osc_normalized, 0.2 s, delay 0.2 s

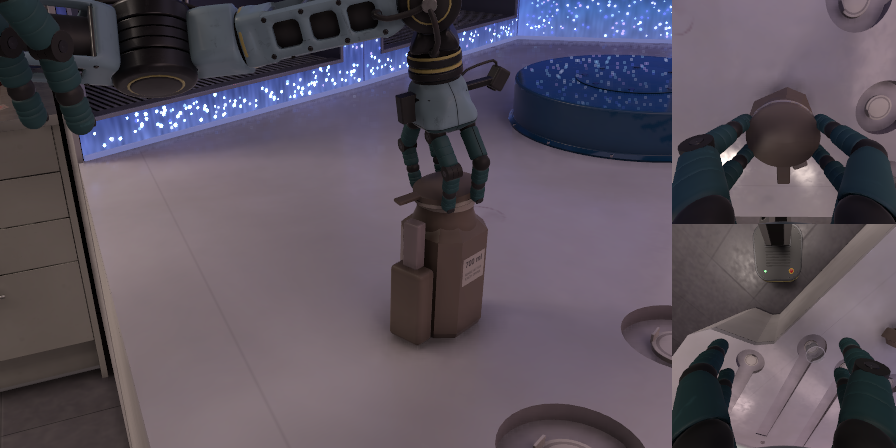R 408 52 396, 0 0 -100, 0 100 0, 112, tips 19 -66 131, 19 66 131, -19 66 131, -19 -66 131. L 534 579 186, 9 9 -99, 71 -71 0, 61, tips 19 38 130, 19 -40 131, -19 -39 131, -19 38 131. Camera 738 -213 517, -36 83 -42, 92 39 -3

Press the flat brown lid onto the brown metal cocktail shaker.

[0.002, 0.002, -0.001, 0.000, 0.000, 0.000, -1.00, 0.000, 0.000, 0.000, 0.000, 0.000, 0.000, 0.000, 0.000, 0.000, 0.000, 0.000, 0.000, 0.002, 0.000, -0.019, -0.024, 0.030, 0.001, 0.17, 0.000, 0.000, 0.000, 0.000, 0.000, -0.006, 0.000, 0.000, 0.000, 0.000, 0.000, 0.000]
